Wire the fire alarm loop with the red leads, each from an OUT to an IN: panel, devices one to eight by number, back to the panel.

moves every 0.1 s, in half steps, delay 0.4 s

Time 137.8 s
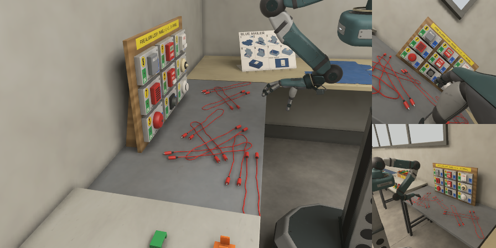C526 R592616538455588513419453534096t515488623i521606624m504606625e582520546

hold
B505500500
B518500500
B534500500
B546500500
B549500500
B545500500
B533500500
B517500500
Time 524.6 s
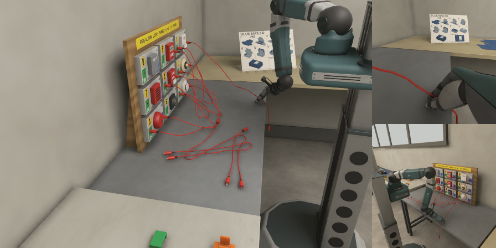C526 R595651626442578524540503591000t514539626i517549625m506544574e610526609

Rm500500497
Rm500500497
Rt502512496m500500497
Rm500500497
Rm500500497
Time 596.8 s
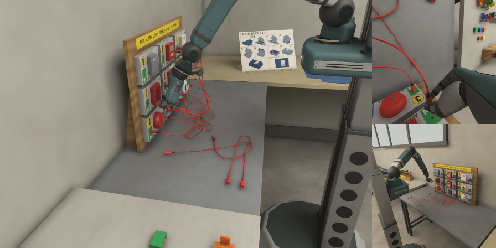C526 R470604514444564553484555418001t515535624i516558626m507545563e560486517

Rt501507498i501494498m499500500
Rm500500501
Rt501507498
Rm500499501
R499498501
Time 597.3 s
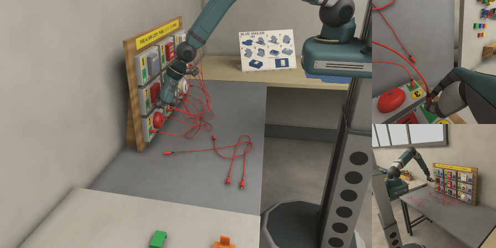C526 R467604515445564553484555418002t515534624i516558626m507545563e558489518

R490496501503496492500
R483494502506492486500
R481496503505494490500
R484500504502498496500
R489500502m500500501
hold
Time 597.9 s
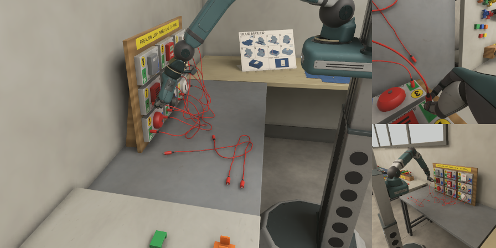C526 R466603515446565553488557419002t515534624i516558626m506544564e558490518

R496500501i501493498
Rt500509497i501491497m500501499
R497500503501500504500t500510497i501490497
R497500503500500508500t500511496i502488496m500501498
R496502501497504511500t500512496i502487496
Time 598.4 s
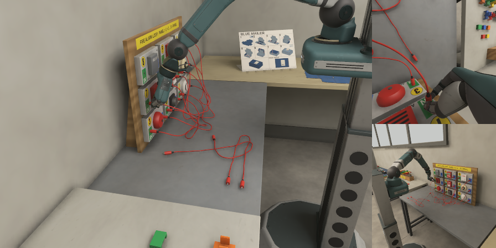C526 R463603516447566554491558419002t516534624i516558626m506544565e557493518

R496502501494508511500t500513496i502485495
R496498501493512504500
R493496501492512494500
R493496501498506491500
R494498503502498496500
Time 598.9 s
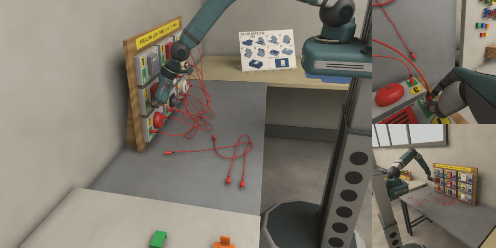C526 R463604516444564554486556419001t516535624i516558626m507545563e557492518

R497500503501498504500
R497500503498502510500
hold
hold
hold
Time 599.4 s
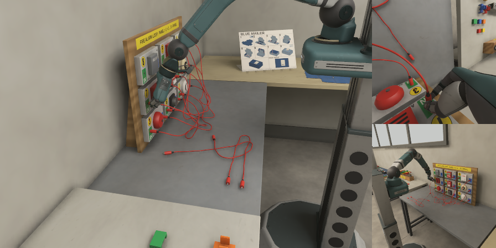C526 R463603516449567555484555418001t516535624i516558626m507545563e557493518

R497500503504494499500
R497498503506490497500
R497500503501496504500
R496500504497504511500
R496500504498502510500
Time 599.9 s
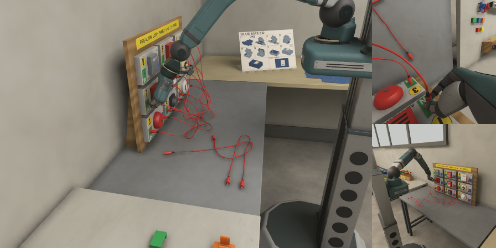C526 R463603516447565554482554418001t516535624i516558626m507545563e557492518

R494500503501498507500
R494498503501498499500
R491496502500500492500
R490496501496508490500
R491496502492514497500
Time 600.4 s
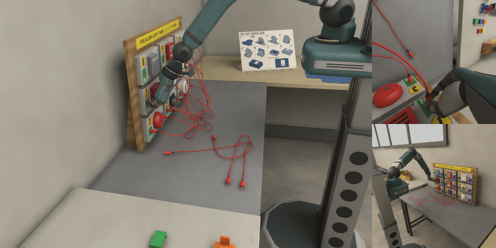C526 R463603516443562554481554418001t516535624i516558626m507545563e557491518

R494498503493512507500
R496502504495506515500
R497502506501496513500
R497502506507490507500
R496500504504494499500t499513496i503486495
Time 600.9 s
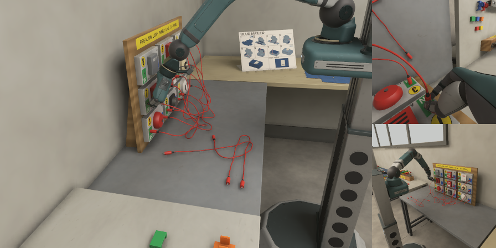C526 R462603516449566555479552417001t517536624i516558626m507545563e557492518

R494498503500502494500
hold
R496498501499502499500
hold
R496500501500500500500
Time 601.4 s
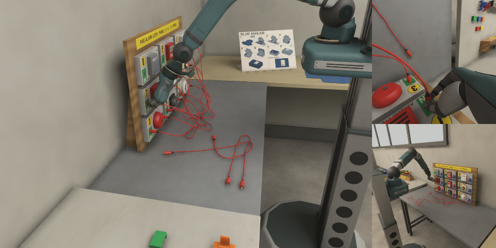C526 R462603516444563554479552417001t516536624i516558626m507545563e557491518

hold
R496500501496506504500
R494500500493510507500
R494500503494506505500
R494500503498502504500
hold
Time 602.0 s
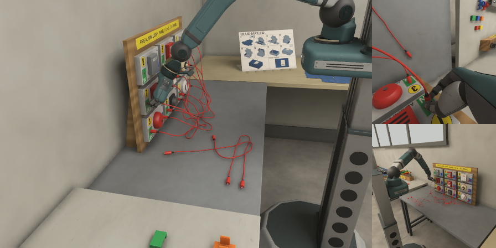C526 R462603516446564554479552417001t516536624i517558626m507545563e557492518

R493500501499502499500
hold
hold
R496500501t501510497i501490497
R497500500t500503499i500496499
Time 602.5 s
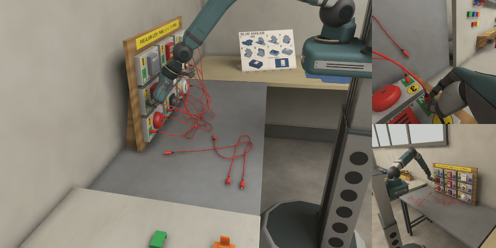C526 R462603516446564554473548417001t515536624i517558626m507545563e557491519

Rt500499500i500501500
R499500501501498501500t500497500i500503500
R507504505503496503500t500495500i500505500
R518508505506492503500t500492500i499508499m500499505
R524508502508488506500t500496500i498505499m500498507
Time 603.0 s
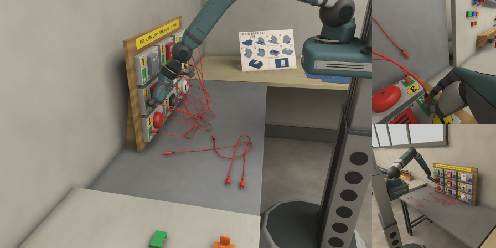C526 R462603516447565555473548417001t515535624i517558626m507545563e557491518

R524504500508486506500m500498507
R518504499507490505500i499500500m500500506
R510502499503494503500m500500505
R504500499501498501500m500500502
R501500501m500500502
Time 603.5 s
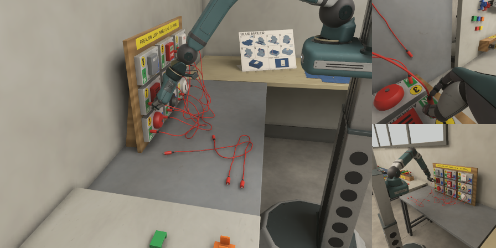C526 R465604517441560554477551417012t515528624i516566625m507544568e558490519

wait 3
R501500499
R500502497500498500500t500504500i500495500
hold
Rt500504500i500495500
R500500500500500500500t500504500i500496500
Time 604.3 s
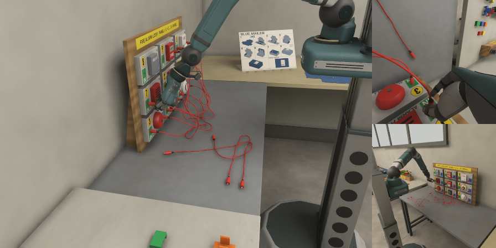C526 R467604517438558553479553418011t515528624i516566625m507543574e559489518

Ri500497500
Rt500501500i501497499
Rt500506498i501492497m500500498
Rt500502499i501497499m499500500
Rt500507498i501494498m500500498
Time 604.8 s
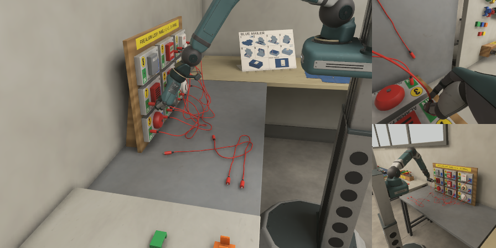C526 R467605516438558553480553418004t516533624i516560626m507543574e558489518

Rt501511496i502489496m500500497
Rt501513496i502487496
R497498500i502488496m500500497
R494496500m500500497
R490494501t501513496i502488495m500500497
R484494504m500500497
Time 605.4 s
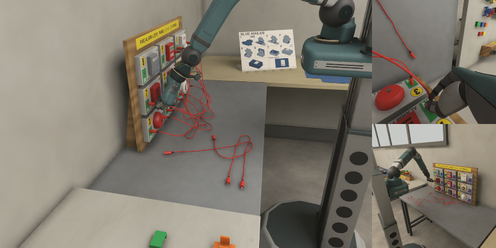C526 R467605516438558553480553418000t516537623i517554624m506544571e558489518

R480494505
R477496505501500501500i501488495m500500497
R476496506
R473496509501500501500
Rm500501498
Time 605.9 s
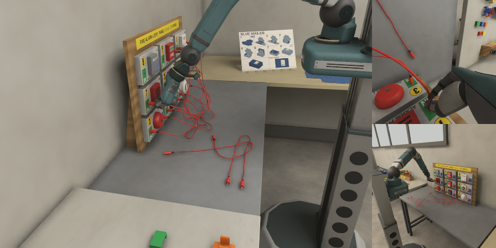C526 R466604516438558553480553418000t517537624i518554624m506544567e558489518

hold
hold
R484498504
R491498502500500503500
R499500501
R506500500
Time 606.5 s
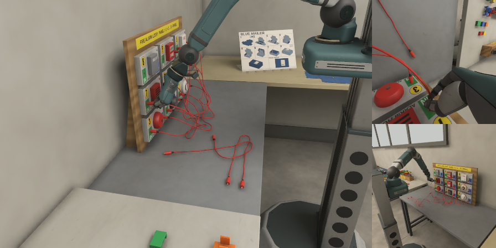C526 R465604516438558553481554418000t517538624i518554624m506544563e558490518

Rt500507497i501493497m500500502
Rt500498500i499503500m500499507
Rt500491501i498510501m500500507
Rt500490501i498511501m500500504
Ri498509501m500500502
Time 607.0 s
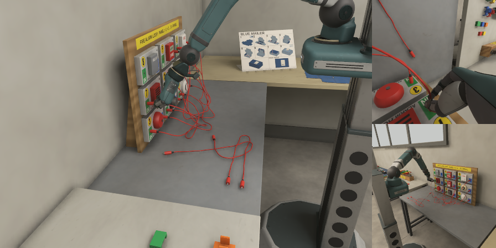C526 R466604516438558553481554418000t516538623i517554624m506545563e558489518

Rt499497500i499503500m500500502
hold
Rm500500502
Rm500500502
hold
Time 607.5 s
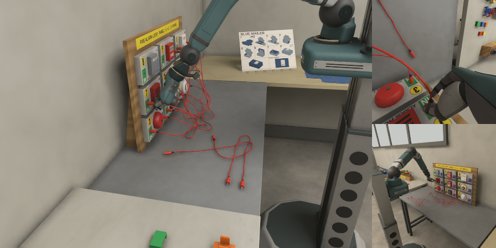C526 R466604516438558553480554418011t515529624i515565626m507544570e558489518

Rm500500502
hold
R503498497
R513490491500498500500
R528482483500496500500
R545480478500494500500
R556482478500494500500
R570484479500494500500
